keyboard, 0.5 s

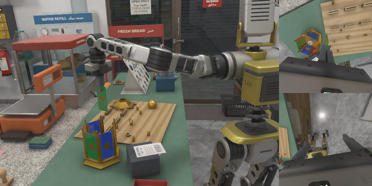R 652 187 1431, 0 100 0, 98 0 18, 110. L -187 328 982, -1 100 0, 65 0 76, 2. Base. Camera 603, -2 34 94, 100 5 0

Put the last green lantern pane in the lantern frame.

L> d22 r3 s59 q12 x2
